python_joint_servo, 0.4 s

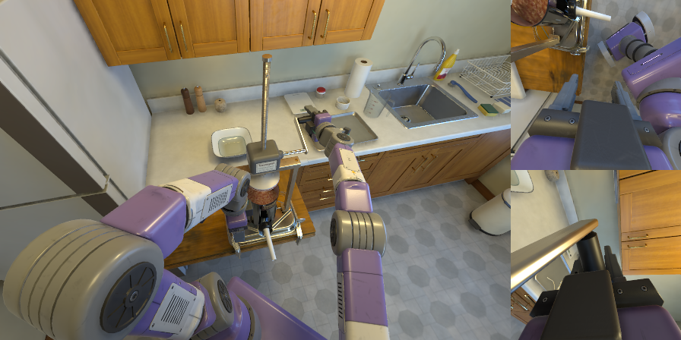R joints -33 76 -23 38 -76 -23 -14, 731 244 435, 68 72 -16, 12 11 99, 32. L joints 54 -21 43 141 -7 50 -53, 244 236 346, 0 -1 -100, -71 -71 1, 64. Torso joints 399. Camera 35 42 967, 53 33 -78, 53 -85 0
right.servo_j([-0.570, 1.327, -0.407, 0.668, -1.325, -0.404, -0.240])
right.gripper.move(0.032)
left.servo_j([0.943, -0.360, 0.753, 2.466, -0.122, 0.877, -0.922])
left.gripper.move(0.064)
torso.move(0.399)

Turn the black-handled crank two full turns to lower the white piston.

right.servo_j([-0.674, 0.974, -0.448, 1.113, -1.251, -0.461, -0.378])
right.gripper.move(0.024)
left.servo_j([0.940, -0.363, 0.753, 2.469, -0.120, 0.876, -0.922])
